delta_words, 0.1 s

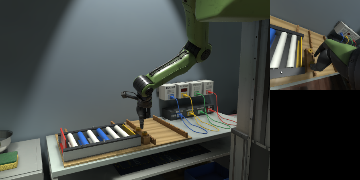R 24 340 994, -1 100 0, 9 0 100, 20, tips 15 22 124, 15 70 125, 6 44 74, -10 40 66. Base. Camera 437, 0 18 98, 100 3 0

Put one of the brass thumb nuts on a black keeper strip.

R right 10 down 1 near 3 cw 2 open 2t500499500i500504500m499499500r500500501 B500500500
